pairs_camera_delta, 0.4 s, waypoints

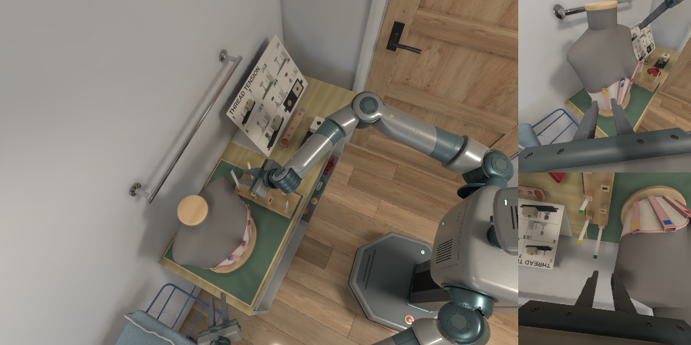R -56 17 1253, -55 -2 83, -45 84 -28, 30. L -144 441 1151, -15 -47 87, 94 -35 -2, 30. Base. Camera 1571, -13 -38 -92

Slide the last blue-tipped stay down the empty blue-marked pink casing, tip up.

R: position x=-32 y=-25 z=+123 rotation rx=-0.8 ry=+1.3 rz=+0.1 | L: position x=+0 y=+0 z=+0 | base forward=+0 left=+0 turn_left=+0.0
